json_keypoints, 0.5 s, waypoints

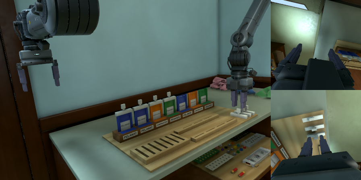R 223 -467 68, 0 0 -100, -100 0 0, 28. L 526 277 259, 0 0 -100, 0 -100 0, 94. Base. Camera -225 380 349, 82 -54 -20, -56 -82 -9
{"right": {"points": [222.3, -467.0, 187.6, 246.6, -466.9, 67.6, 198.5, -466.9, 67.5]}, "left": {"points": [525.7, 276.6, 379.3, 525.7, 219.6, 259.3, 525.7, 333.6, 259.3]}, "base": [0.0, 0.0, 0.000]}

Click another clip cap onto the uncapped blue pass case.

{"right": {"points": [221.6, -466.6, 158.9, 245.8, -466.6, 39.0, 197.8, -466.5, 38.9]}, "base": [0.0, 0.1, 0.000]}
